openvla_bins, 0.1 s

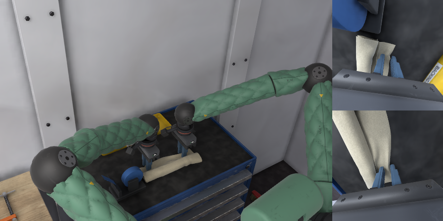R 67 176 1604, -4 78 62, -52 -55 65, 17. L -77 218 1542, -4 78 63, -52 -55 65, 18. Base. Camera 1148, 4 -78 -62

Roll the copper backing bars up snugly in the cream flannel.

128 128 128 128 128 128 19 128 128 128 128 128 128 1 128 128 128
